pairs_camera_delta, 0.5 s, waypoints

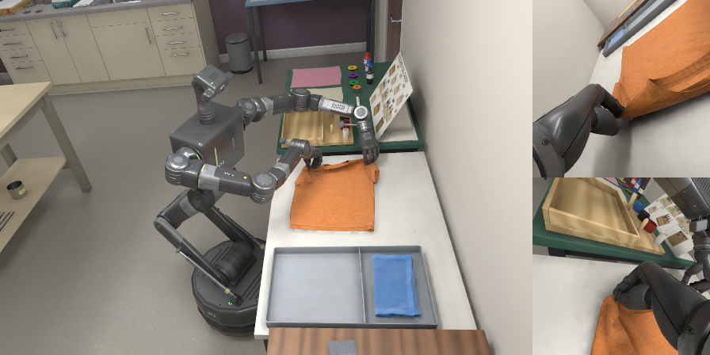R 201 -59 2120, 5 70 71, 60 -59 54, 0, tips 14 43 125, 22 51 126, 2 52 126, -13 47 122, -28 49 109. L 461 -72 2078, 14 89 43, -6 -43 90, 0, tips 15 -39 125, 22 -51 126, 5 -49 126, -13 -47 121, -27 -49 110. Base. Camera 1305, -13 -78 -61

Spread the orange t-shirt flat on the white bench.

R: position x=+0 y=+0 z=+0 grip=+24 thumb thumb_x=+2 thumb_y=-19 thumb_z=+0 index index_x=-1 index_y=+18 index_z=+0 middle middle_x=+1 middle_y=+14 middle_z=-2 ring ring_x=+0 ring_y=+19 ring_z=+0 little little_x=+0 little_y=+24 little_z=+1 | L: position x=+0 y=-1 z=+0 rotation rx=-0.1 ry=+0.0 rz=+0.0 grip=+24 thumb thumb_x=+0 thumb_y=+14 thumb_z=-1 index index_x=-1 index_y=-18 index_z=+0 middle middle_x=-1 middle_y=-18 middle_z=-1 ring ring_x=+0 ring_y=-20 ring_z=+1 little little_x=-2 little_y=-21 little_z=+0 | base forward=+0 left=+0 turn_left=+0.0
